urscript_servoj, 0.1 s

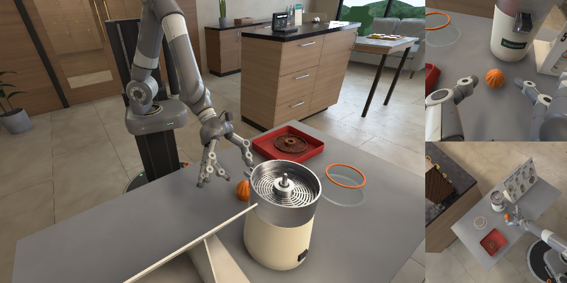R joints -70 19 -47 130 -19 -17 127, 609 255 91, 72 27 -64, 39 -92 5, 74, tips 0 -50 175, 30 124 157, 0 47 178, -30 123 159. Torso joints 572. Camera 1097 63 536, -81 20 -55, 27 96 -6
servoj([-1.2132, 0.3375, -0.8132, 2.2709, -0.3399, -0.3023, 2.2157])
rq_move(132)
set_thumb([0.000, -0.050, 0.175])
set_index([0.030, 0.124, 0.157])
set_middle([0.000, 0.047, 0.178])
set_ring([-0.030, 0.123, 0.159])
set_torso([0.572])

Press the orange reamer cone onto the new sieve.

servoj([-1.1949, 0.3592, -0.7989, 2.2680, -0.3327, -0.3278, 2.2219])
rq_move(131)
set_index([0.030, 0.124, 0.158])
set_ring([-0.030, 0.125, 0.156])
